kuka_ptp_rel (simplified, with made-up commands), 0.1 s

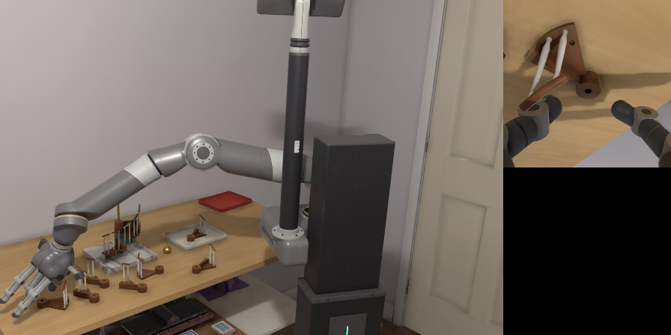R joints -83 70 13 52 -53 50 -38, 149 828 53, 27 34 -90, -74 68 3, 51, tips 0 -39 175, 30 118 163, 0 36 177, -30 111 167. Torso joints 793. Base. Camera -1366 643 873, 92 -26 -29, -26 -96 4

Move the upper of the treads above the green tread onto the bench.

PTP_REL {A1 1.58, A2 -4.53, A3 1.60, A4 5.79, A5 -1.17, A6 -1.28, A7 0.21}
GRIP(53.3)
SET_ring({ring_x 0.0, ring_y 3.0, ring_z -3.0})
